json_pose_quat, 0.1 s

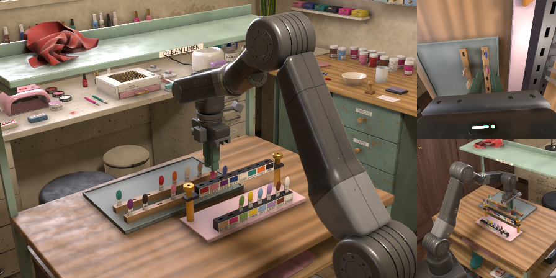R 636 107 87, 0 0 -100, -96 -29 0, 19. Base. Camera -573 523 706, 87 -29 -39, -33 -94 -3
{"arm": {"position": [0.636, 0.107, 0.087], "rotation": [0.000, 0.804, -0.595, 0.002], "gripper": 0.019}, "base": [0.000, 0.000, 0.000]}

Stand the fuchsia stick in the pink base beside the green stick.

{"arm": {"position": [0.636, 0.107, 0.084]}}
